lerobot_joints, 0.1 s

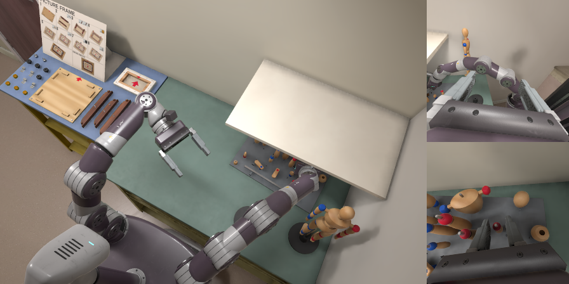R joints 24 48 10 62 -135 -30 -67, 686 -385 62, 67 9 -74, 15 -99 1, 34. L joints -6 0 11 77 -105 -103 -92, 324 -52 458, -33 -91 -26, -94 34 1, 94. Torso joints 569. Base. Camera 54 -264 1284, 39 21 -90, 48 -88 0
{"right_j1.pos": 24.4, "right_j2.pos": 47.7, "right_j3.pos": 10.2, "right_j4.pos": 62.1, "right_j5.pos": -134.8, "right_j6.pos": -30.3, "right_j7.pos": -66.8, "right_grip.pos": 36, "left_j1.pos": -6.4, "left_j2.pos": 0.5, "left_j3.pos": 11.5, "left_j4.pos": 77.1, "left_j5.pos": -105.5, "left_j6.pos": -103.4, "left_j7.pos": -92.3, "left_grip.pos": 100, "t1.pos": 569.0, "forward.pos": 0.0, "left.pos": 0.0, "turn_left.pos": 0.0}

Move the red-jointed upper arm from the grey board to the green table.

{"right_j1.pos": 24.3, "right_j2.pos": 47.9, "right_j3.pos": 10.1, "right_j4.pos": 62.0, "right_j5.pos": -134.9, "right_j6.pos": -30.4, "right_j7.pos": -66.6, "right_grip.pos": 0, "left_j1.pos": -6.4, "left_j2.pos": 0.5, "left_j3.pos": 11.5, "left_j4.pos": 77.1, "left_j5.pos": -105.4, "left_j6.pos": -103.5, "left_j7.pos": -92.3, "left_grip.pos": 100, "t1.pos": 569.0, "forward.pos": 0.1, "left.pos": 0.0, "turn_left.pos": 0.0}
